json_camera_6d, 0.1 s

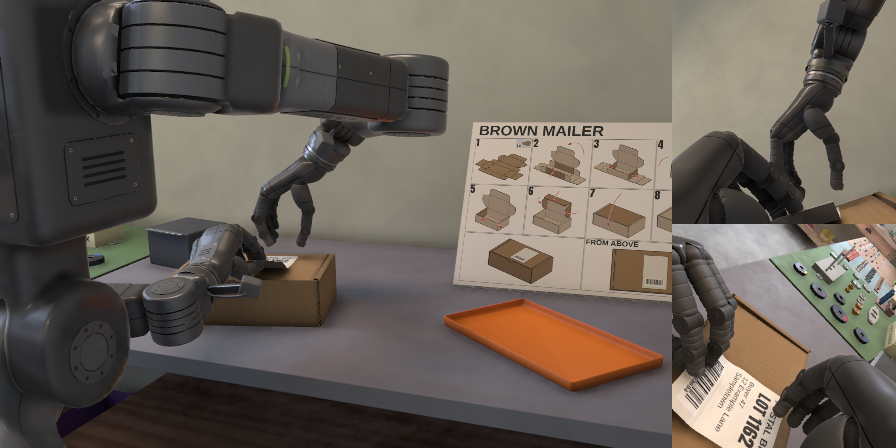R -82 23 1324, 1 97 23, -98 -3 19, 36, tips 15 21 124, 21 73 125, 4 72 125, -13 73 122, -27 75 109. L -121 55 1239, 42 23 88, 8 95 -29, 0, tips 16 -40 124, 21 -50 125, 4 -53 125, -13 -52 121, -27 -49 110. Base. Camera 427, -4 -97 -22
{"right": {"position": [-0.082, 0.023, 1.324], "rotation": [-0.191, 0.228, -0.955, -0.981, -0.030, 0.190], "gripper": 0.036, "thumb": [0.015, 0.021, 0.124], "index": [0.021, 0.073, 0.125], "middle": [0.004, 0.072, 0.125], "ring": [-0.013, 0.073, 0.122], "little": [-0.027, 0.075, 0.109]}, "left": {"position": [-0.121, 0.055, 1.239], "rotation": [0.902, -0.195, -0.386, 0.081, 0.953, -0.292], "gripper": 0.000, "thumb": [0.016, -0.040, 0.124], "index": [0.021, -0.050, 0.125], "middle": [0.004, -0.053, 0.125], "ring": [-0.013, -0.052, 0.121], "little": [-0.027, -0.049, 0.110]}, "base": [0.000, 0.000, 0.000]}

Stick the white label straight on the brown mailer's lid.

{"right": {"position": [-0.105, 0.043, 1.328], "rotation": [-0.191, 0.229, -0.955, -0.981, -0.030, 0.189], "gripper": 0.036, "thumb": [0.015, 0.021, 0.124], "index": [0.021, 0.073, 0.125], "middle": [0.004, 0.072, 0.126], "ring": [-0.013, 0.073, 0.122], "little": [-0.027, 0.075, 0.109]}, "left": {"position": [-0.122, 0.055, 1.239], "rotation": [0.903, -0.196, -0.382, 0.083, 0.953, -0.292], "gripper": 0.000, "thumb": [0.017, -0.051, 0.120], "index": [0.020, -0.041, 0.121], "middle": [0.005, -0.048, 0.123], "ring": [-0.013, -0.052, 0.121], "little": [-0.028, -0.050, 0.110]}, "base": [0.000, 0.000, 0.000]}
